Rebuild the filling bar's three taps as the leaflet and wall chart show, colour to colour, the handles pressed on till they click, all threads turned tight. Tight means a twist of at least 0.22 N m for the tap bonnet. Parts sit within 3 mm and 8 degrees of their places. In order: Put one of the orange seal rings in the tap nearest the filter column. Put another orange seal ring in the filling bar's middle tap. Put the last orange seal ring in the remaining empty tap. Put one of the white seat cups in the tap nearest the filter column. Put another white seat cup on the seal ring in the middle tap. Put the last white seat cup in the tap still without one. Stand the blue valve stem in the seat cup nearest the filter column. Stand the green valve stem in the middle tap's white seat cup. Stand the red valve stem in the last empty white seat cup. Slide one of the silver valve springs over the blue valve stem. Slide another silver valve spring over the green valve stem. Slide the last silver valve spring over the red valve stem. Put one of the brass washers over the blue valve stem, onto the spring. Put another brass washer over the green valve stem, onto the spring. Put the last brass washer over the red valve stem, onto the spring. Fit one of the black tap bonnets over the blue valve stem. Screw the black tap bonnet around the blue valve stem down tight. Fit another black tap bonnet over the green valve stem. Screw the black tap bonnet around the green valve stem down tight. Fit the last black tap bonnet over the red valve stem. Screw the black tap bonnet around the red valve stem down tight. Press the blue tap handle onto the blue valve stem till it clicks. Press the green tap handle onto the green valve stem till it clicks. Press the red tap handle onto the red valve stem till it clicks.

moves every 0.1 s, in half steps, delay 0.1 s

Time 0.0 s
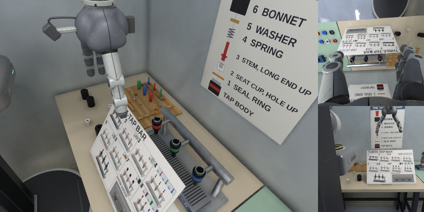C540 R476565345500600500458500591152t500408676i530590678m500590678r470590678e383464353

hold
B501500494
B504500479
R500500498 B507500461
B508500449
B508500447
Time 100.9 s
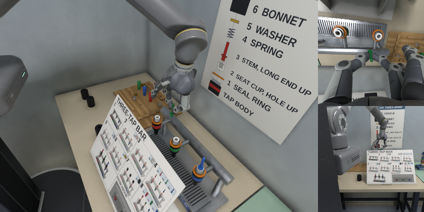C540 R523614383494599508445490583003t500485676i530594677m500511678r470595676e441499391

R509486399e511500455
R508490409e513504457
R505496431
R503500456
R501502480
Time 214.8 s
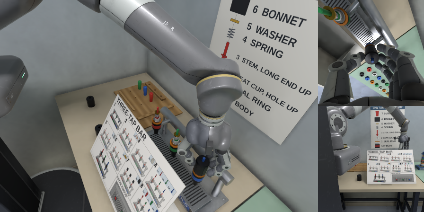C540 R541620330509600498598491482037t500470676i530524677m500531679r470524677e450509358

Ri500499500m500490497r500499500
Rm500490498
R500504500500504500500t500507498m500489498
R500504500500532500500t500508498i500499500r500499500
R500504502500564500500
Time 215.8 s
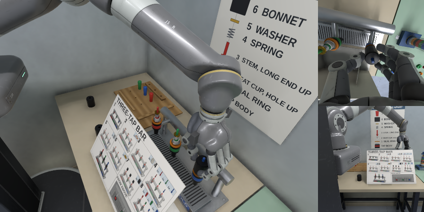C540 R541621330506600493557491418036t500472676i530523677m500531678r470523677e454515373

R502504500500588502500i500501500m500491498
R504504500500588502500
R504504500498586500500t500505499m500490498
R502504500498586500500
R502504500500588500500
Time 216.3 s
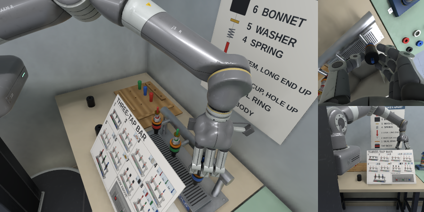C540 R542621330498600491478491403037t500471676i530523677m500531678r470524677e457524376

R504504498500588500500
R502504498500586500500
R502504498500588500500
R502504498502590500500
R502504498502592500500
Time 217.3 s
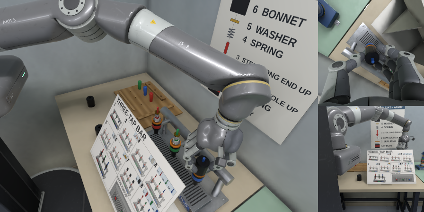C540 R543621330492600503408491538037t500471676i530523677m500531678r470524677e460532368

R498504496500608502500
R498502498500610500500
R498502498500608500500
R496502498500608500500
R496502498500606500500
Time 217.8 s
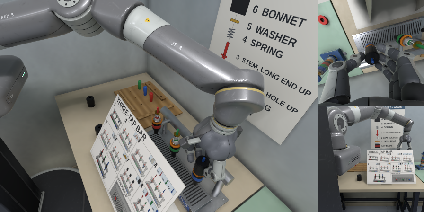C540 R542621329499600509485491598037t500471676i530523677m500531678r470524677e459529370

R496502500500598500500
R498502500500584500500t500504499m500493498
R498502500500550500500t500501500m500498500
R500502500500516500500t500499500i500501500m500501500r500501500
Rt500498500i500503500m500502500r500503500
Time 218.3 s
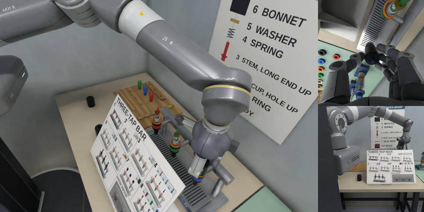C540 R542621329506600507561491579037t500471676i530523677m500531678r470524677e458526376

Rt500497500i500504500m500503500r500504500
Rt500495500i500505500m500504500r500505500
Rt500492500i500510501m500506500r500509501
Rm500503500r500508501
Rr500507501
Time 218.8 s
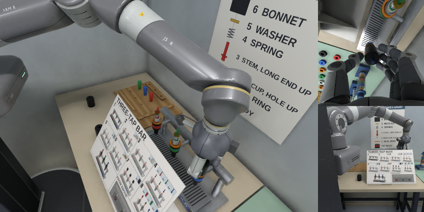C540 R542621329506600507561491578047t500466676i530529677m500536679r470529677e458526376

Ri500503500m500499499
R500500500500494500500
R500500500500468500500
R502500500500436500500i500501500
R504500500500410500500
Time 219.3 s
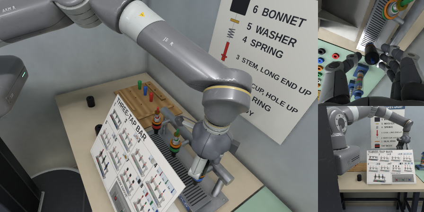C540 R542621329505600507552491585052t500461676i530536678m500536678r470536678e458526375

R502500500500394502500
R502498500500390500500
R504500502500390500500
R502500504500392500500
R502500504500396500500
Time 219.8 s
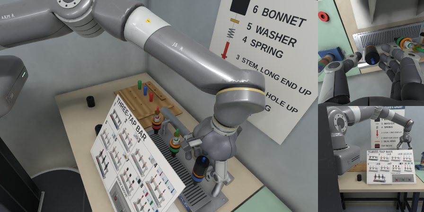C540 R543621329496600508458491590052t500461676i530536678m500536678r470536678e460531368

R500498502500400498500e502498494
R500500504500402498500
R500500504500406500500
R500500504500408500500
R500498504500408498500
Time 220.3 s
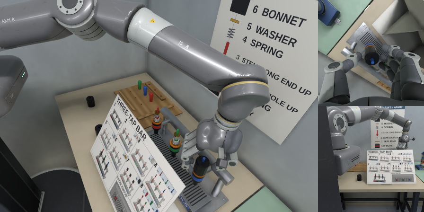C540 R543621330492600502402491516052t500461676i530536678m500536678r470536678e460532368

R498498502500410498500
R496498502500412500500
R498500502500412500500
R498500502500412498500e493476515
R498498500500412498500
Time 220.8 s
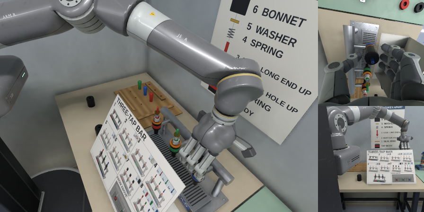C540 R543621330494600495425492435052t500461676i530536678m500536678r470536678e459528372

R496498500500412500500
R496500502500412500500
R498500502500412500500
R498498500500412500500
R498498496500412500500
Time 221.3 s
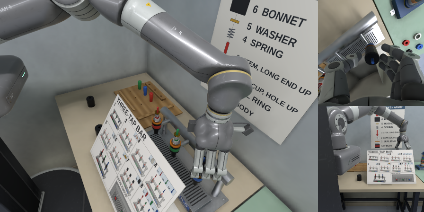C540 R542621331500600493500493400052t500461676i530536678m500536678r470536678e456522375

R496500498500412500500
R496498498500412500500e488472477
R498498500500410500500
R500498496500412500500
R498500498500440500500
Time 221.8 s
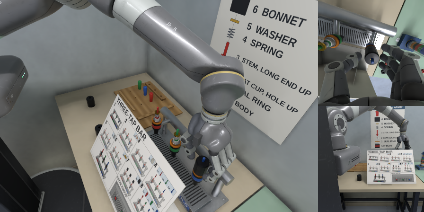C540 R542621330505600495576493435052t500461676i530536678m500536678r470536678e454515370

R500500500500476500500
hold
hold
Rt500502500i500498500m500499500r500498500
Rt500511500i500490500m500491500r500490500
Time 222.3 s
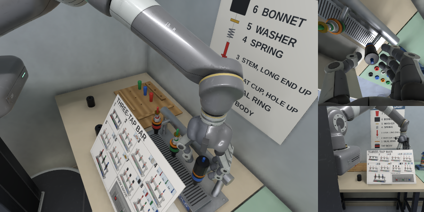C540 R542621330506600497591493459052t500461676i530536678m500536678r470536678e453514368

Rt500503499i500499500m500499500r500499500
Rt500502500i500499500m500500501r500499500
Rt500505500i500495500m500500501r500495500
Rt500505500i500495500m500500501r500495500
Rt500505500i500495500m500499500r500495500
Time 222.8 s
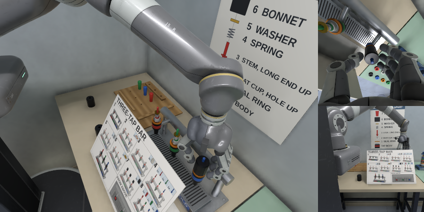C540 R542621330506600497591493459042t500468676i530530678m500534679r470530678e453514368

Rt500503499i500499500m500497499r500499500
Rt500508498i500497499m500494498r500497499
Rt500512496i500495498m500492498r500495498
Rt500512496
R500498500500524500500t500512496i500496499m500491498r500496499
R502498500500556500500t500511497
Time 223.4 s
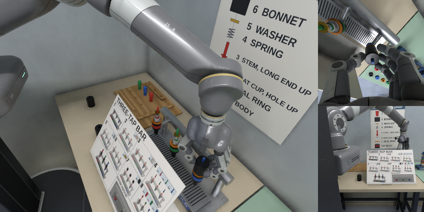C540 R541621330506600497590493456036t500472675i530523676m500532678r470523676e453514368

R502498502500576500500t500510497
R502498500500586500500
R504498500500590500500t500508498m500491499
R504498500500588500500i500501501m500492499r500501501
R502498498500588500500t500507498
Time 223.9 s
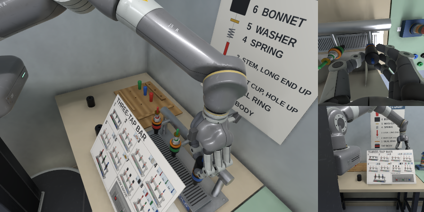C540 R542621331502600494534493406036t500472675i530522676m500532678r470521676e455518373

R502500498500590500500
R502500498500590500500t500506498i500501500m500493498r500501500
R502500498500590500500
R502500498500590500500t500505499i500501500m500494499r500501500
R502500498500588500500
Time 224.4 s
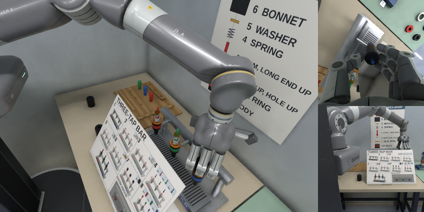C540 R542621330497600494450493413037t500472676i530523677m500532678r470523677e458525374

R500498496500588500500
R500500496500590500500t500507498m500493498
R500500496500590500500
R500500496500592500500
R500500496500594500500m500494499
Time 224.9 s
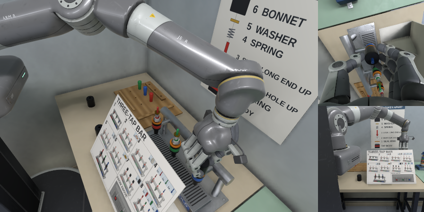C540 R543621330493600498402493482037t500471676i530524677m500531678r470523677e459529371

R498500496500596500500t500506498
R498500498502598500500
R498500498502600500500
R496498498500602500500
R496498498500604500500
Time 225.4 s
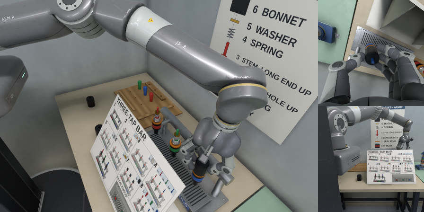C540 R543621329495600505429493570037t500472676i530524677m500532679r470523677e460530368

R496500500500604500500
R496500500500606500500
R496500502500608500500
R496498502500606500500
R496498502500604500500
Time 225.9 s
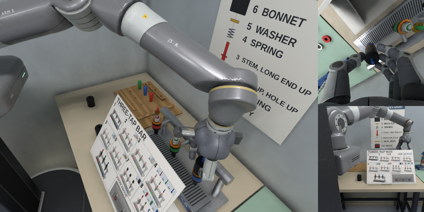C540 R542621329502600507523493597037t500472676i530524677m500532679r470523677e459527373

R498500502500596502500
R498500502500580502500t500505499m500495499
R500498502500546500500t500501500m500498500
Rt500499500i500501500m500501500r500501500
Rt500498500i500503500m500502500r500503500
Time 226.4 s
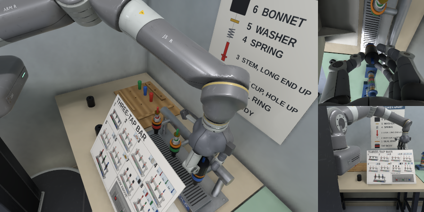C540 R541621329505600504580493560038t500471676i530524677m500532679r470523677e458526378

R500500500t500497500i500504500m500504500r500504500
Rt500495500i500506500m500505500r500506500
Rt500492500i500509501m500506500r500510501
Ri500508501m500502500
Ri500506501r500506501
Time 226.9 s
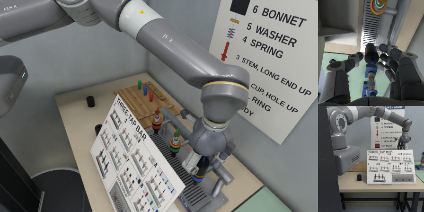C540 R542621329505600504579493561050t500464676i530532678m500538679r470532678e458526378

Rm500498499r500503500
R500500500500494500500i500502500
R500500500500464500500
R500500498500434500500
R502500498500414500500
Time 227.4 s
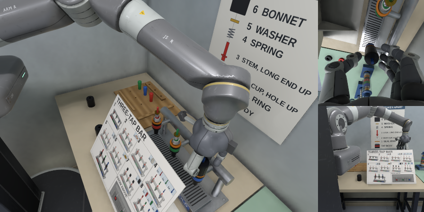C540 R541621329504600505566493575052t500461676i530536678m500536678r470536678e458526377

R504500498500402500500
R502500500500396500500
R502498500500394500500
R504498502500392500500
R504500500500392500500
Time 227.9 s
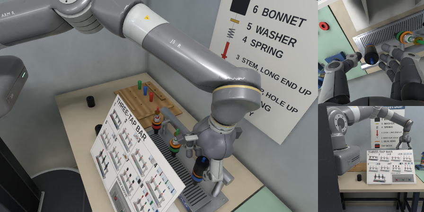C540 R542621329498600506475493597052t500461676i530536678m500536678r470536678e459528371

R502502502500394500500
R500500502500396500500e500500494
R502498504500400500500
R502498502500402500500e498494496
R500502502502404500500
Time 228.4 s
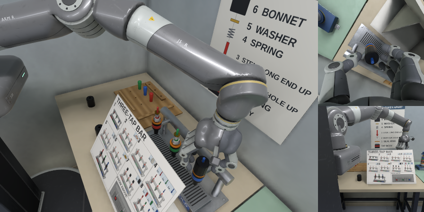C540 R543621329493600502405493530052t500461676i530536678m500536678r470536678e460530368

R500500502502406500500
R498500504500408500500
R498498506500410498500
R498498502500410498500
R498498500500410500500
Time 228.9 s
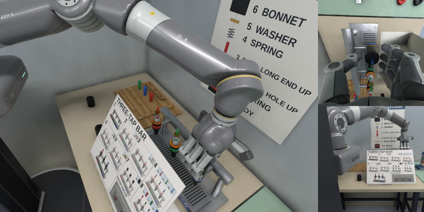C540 R543621330494600496418493443052t500461676i530536678m500536678r470536678e459528370

R498500502500410500500
R498500502500410500500
R496498500500410500500
R496500500500410500500
R498500500500412498500e488472497
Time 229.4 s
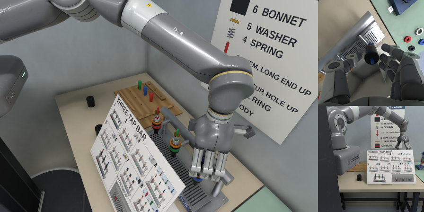C540 R542621330499600494491494401052t500461676i530536678m500536678r470536678e457522373

R498500500500412498500
R498498498500410500500
R496500498500410500500e490474477
R498500498500412500500e488472465
R498498496500412500500
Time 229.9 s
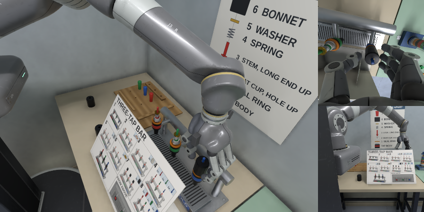C540 R541621330505600495570493429052t500461676i530536678m500536678r470536678e454515369

R498498498500430500500
R500500500500466500500
hold
hold
hold
Rt500508500i500492500m500493500r500493500
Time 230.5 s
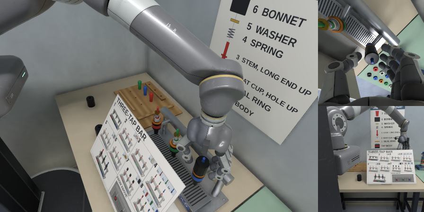C540 R541621330506600498593493463052t500461676i530536678m500536678r470536678e453513364

Rt500502499i500499500m500499500r500499500
Rt500507499i500497500m500497500r500497500
Rt500506500i500495500m500495500r500495500
Rt500505500i500495500m500495500r500495500
Rt500504500i500495500m500499500r500495500
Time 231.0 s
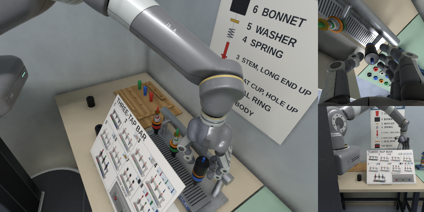C540 R541621330506600498593493463040t500468676i530531678m500532678r470531678e453513364

Rt500501500i500499500m500499500r500499500
Rt500506498i500498499m500496499r500498499
Rt500511497i500496499m500493499r500496499
Rt500513496i500495499m500491498r500495499
R500498500500514500500i500495499m500490498r500495499
R500498500500544500500t500512497i500496499m500489498r500496499
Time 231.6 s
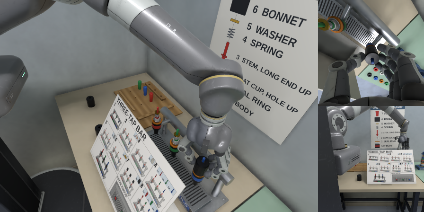C540 R541621330506600498592493461036t500472675i530524677m500532678r470524677e453513364

R502500502500570500500t500511497
R502500502500584500500t500509498r500499500e513528545
R504500500500588500500t500508498i500500501m500491498r500501500e516538553
R504500500498590500500t500507498i500501500m500492498
R504500500500590500500t500506498r500502500
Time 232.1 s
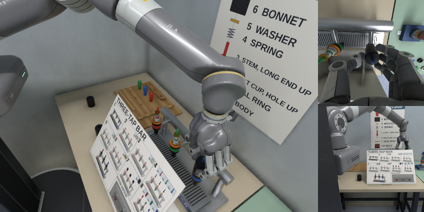C540 R542621330503600494544493410036t500472676i530522677m500532679r470522676e455518373

R502500498500590500500t500505499i500502501r500502501
R502500498500588500500i500502501
R502500498500588500500
R502500498500590500500
R502500498500590500500
